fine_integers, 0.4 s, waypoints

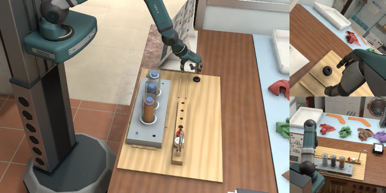R 569 313 79, -3 10 -99, 93 37 1, 40, tips 15 9 124, 15 85 126, 6 44 74. Base. Camera 923 -1009 1096, -31 68 -66, 90 43 3
56944,31329,7887,-17190,-25242,-1023,3974,1525,933,12435,1544,8461,12573,625,4353,7416,0,0,0

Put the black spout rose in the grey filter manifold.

59889,33852,6244,-17037,-25323,-965,3972,1529,874,12424,1548,8481,12573,628,4362,7344,-1,2,2
